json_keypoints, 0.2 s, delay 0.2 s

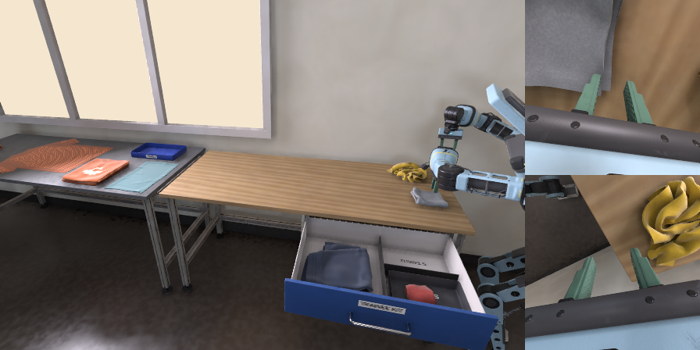R 427 -285 388, -6 -1 -100, 100 3 -6, 50. L 443 -121 217, 1 -2 -100, 30 -95 2, 35. Base. Camera 455 1591 1031, 49 -76 -44, -85 -53 -3
{"right": {"points": [433.9, -283.7, 507.4, 392.1, -285.6, 389.7, 461.6, -283.5, 385.6]}, "left": {"points": [441.9, -119.4, 337.3, 451.2, -147.3, 217.8, 434.9, -95.3, 216.8]}, "base": [0.0, 0.0, 0.000]}

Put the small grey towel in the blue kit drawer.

{"right": {"points": [433.9, -283.8, 507.4, 392.1, -285.8, 389.6, 461.6, -283.7, 385.5]}, "left": {"points": [446.6, -126.1, 362.0, 456.6, -156.0, 242.4, 438.7, -99.2, 241.6]}}
